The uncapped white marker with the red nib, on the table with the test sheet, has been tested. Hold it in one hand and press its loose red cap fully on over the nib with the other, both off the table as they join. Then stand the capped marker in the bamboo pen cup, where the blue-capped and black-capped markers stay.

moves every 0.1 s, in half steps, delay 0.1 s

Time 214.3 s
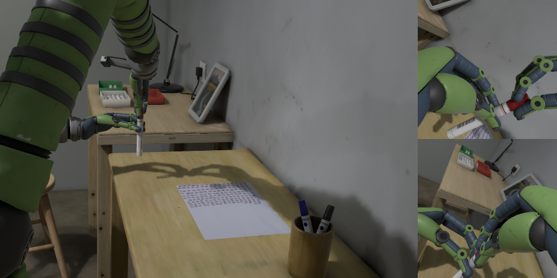C517 R457579564497596526499473596007t514530647i523550643m505554644e456493438 L456591566594500467467500406011t514472646i524447644m506446644e306617535

Rt503524497i498487495m500489495
R499508497t504527496i497486493m500488494
R499514497t504527496i497485493
R499518497
R500520496 L500494496500500500500
R499520497
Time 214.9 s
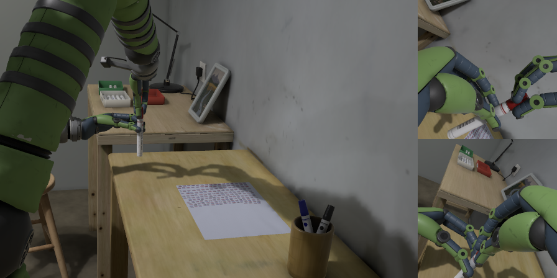C517 R457580564497596527499473596004t515533646i523548643m505555644e456493438 L456592566594500467467500406011t514472646i524446644m506446644e306617535

R499520497t503525497i497489495m500486493 L500492496
Lt507471497
hold
hold
R500518496
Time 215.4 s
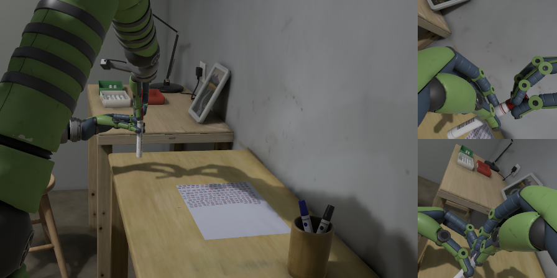C517 R457581564497596527499473596003t515533646i523548643m505555643e457494438 L456592566594500467467500406011t514472646i524446644m506446644e306617535

hold
R500520496
R500522496
hold
Rt502526496i496487493m501489496 Lt503471497i496517492m500511495
